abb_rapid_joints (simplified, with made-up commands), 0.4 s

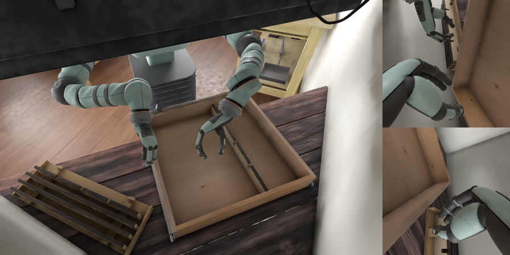R joints 67 47 -47 100 55 -101 69, 638 -193 919, 24 -37 -90, 96 21 17, 14, tips 13 26 104, 18 52 105, 3 52 105. L joints 85 28 -48 56 104 -58 -57, 710 -10 966, 59 -14 -80, 9 99 -11, 37, tips 12 -15 104, 18 -64 106, 4 -64 105. Torso joints 190. Base. Camera 997 -155 1452, -62 19 -76, 33 94 -3
T_ROB_R: MoveAbsJ [67.3,46.7,-46.5,100.3,54.9,-101.3,68.8], v10, fine, tool0;
T_ROB_R: g_MoveTo 13.6;
T_ROB_R: Set_thumb [12.6,26.1,104.5];
T_ROB_R: Set_index [17.7,52.3,104.8];
T_ROB_R: Set_middle [3.2,52.5,105.5];
T_ROB_L: MoveAbsJ [85.4,28.2,-47.6,56.3,104.4,-57.7,-57.0], v10, fine, tool0;
T_ROB_L: g_MoveTo 36.5;
T_ROB_L: Set_thumb [12.3,-14.8,104.4];
T_ROB_L: Set_index [17.9,-63.8,105.7];
T_ROB_L: Set_middle [3.9,-64.1,105.3];
Set_torso [189.6];
Set_base [0.0,0.0,0.0];

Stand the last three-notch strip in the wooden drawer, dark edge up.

T_ROB_R: MoveAbsJ [66.6,48.4,-44.5,96.0,57.3,-112.0,81.1], v200, fine, tool0;
T_ROB_R: Set_thumb [12.8,26.9,104.5];
T_ROB_R: Set_index [18.4,52.0,105.7];
T_ROB_R: Set_middle [3.2,52.6,105.5];
T_ROB_L: MoveAbsJ [87.2,27.6,-50.7,56.2,103.8,-54.5,-56.5], v50, fine, tool0;
T_ROB_L: g_MoveTo 36.7;
T_ROB_L: Set_thumb [12.4,-14.7,104.5];
T_ROB_L: Set_index [17.9,-63.9,105.6];
T_ROB_L: Set_middle [3.9,-64.2,105.3];
Set_base [-0.1,0.1,0.0];
